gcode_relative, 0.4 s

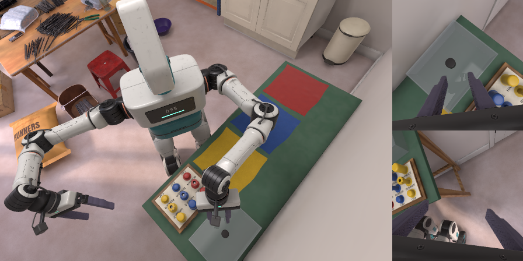R 410 -396 910, 20 35 -92, -6 -93 -37, 128. L 590 34 918, 32 -9 -94, -25 -97 0, 46. Base. Camera 624 16 1702, -45 6 -89, 32 94 -10

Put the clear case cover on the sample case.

T2 G91 G1 X38.7 Y3.7 Z-36.3
